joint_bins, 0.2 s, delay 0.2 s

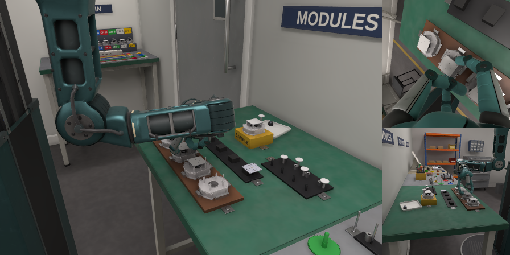R joints 4 -11 105 75 -109 91, 267 167 58, -15 54 -83, 20 -80 -56, 44, tips 0 30 106, 26 15 153, -26 15 153. Torso joints 749. Base. Camera 173 -533 429, 15 90 -42, 98 -17 -2

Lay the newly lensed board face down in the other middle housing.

128 128 128 128 128 128 69 128 128 128 130 129 128 126 129 128 128 128 128 128
